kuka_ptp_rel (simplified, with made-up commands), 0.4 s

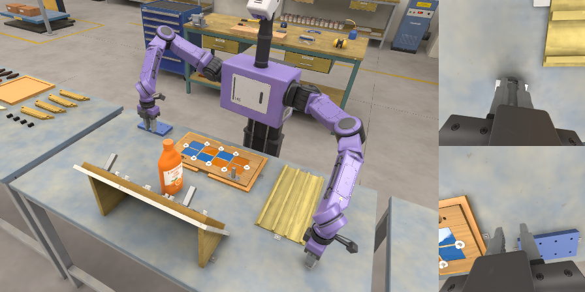R joints 154 59 14 116 -48 -78 46, 440 -349 108, 0 0 -100, 14 -99 0, 28. L joints 102 54 50 55 -42 -84 -75, 571 528 27, 0 0 -100, -100 6 0, 16. Torso joints 800. Base. Camera 1169 537 865, -66 -44 -61, -58 82 4

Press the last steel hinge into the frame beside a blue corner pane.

R: PTP_REL {A1 0.15, A2 0.17, A3 -0.14, A4 0.03, A5 -0.07, A6 -0.05, A7 -0.06}
L: PTP_REL {A1 11.51, A2 2.25, A3 -4.47, A4 11.11, A5 -0.18, A6 -4.43, A7 21.74}
L: GRIP(0.1)
